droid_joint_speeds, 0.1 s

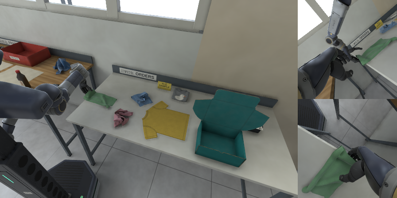R joints 3 90 -123 35 -71 81 141, 579 -171 49, -28 -71 -64, 24 60 -77, 70, tips 15 4 125, 21 89 126, 4 89 125, -12 90 122, -28 92 108. L joints -98 1 74 121 17 -51 -16, 449 -25 132, 45 -35 -82, -65 50 -57, 31, tips 15 -24 124, 21 -70 125, 4 -69 125, -13 -70 122, -28 -72 109. Torso joints 546. Base. Camera -472 -696 923, 75 -1 -66, 2 -100 4

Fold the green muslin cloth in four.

[-0.03, -0.03, 0.00, -0.05, 0.00, 0.00, -0.01, 0.45, 0.000, 0.050, 0.000, 0.000, -0.050, 0.000, 0.000, -0.052, 0.000, 0.000, -0.051, 0.000, 0.000, -0.052, 0.001, 0.00, 0.00, 0.00, 0.00, 0.00, 0.00, 0.00, 0.68, 0.000, 0.000, 0.000, 0.000, 0.000, 0.000, 0.000, 0.000, 0.000, 0.000, 0.000, 0.000, 0.000, 0.000, 0.000, 0.000, 0.000, 0.000, 0.00]
